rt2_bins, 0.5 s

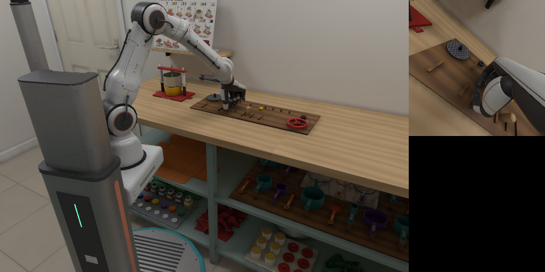R 618 -297 865, 2 -1 -100, 99 -17 2, 3, tips 24 48 155, 26 84 156, 9 62 98, -14 57 87, -30 57 79. Base. Camera -795 -582 1495, 84 25 -48, 27 -96 -3

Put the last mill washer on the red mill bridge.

0 129 130 142 128 128 128 255 128 128 128 128 128 128 128 128 124 128 129 124 127 129 125 128 128 128
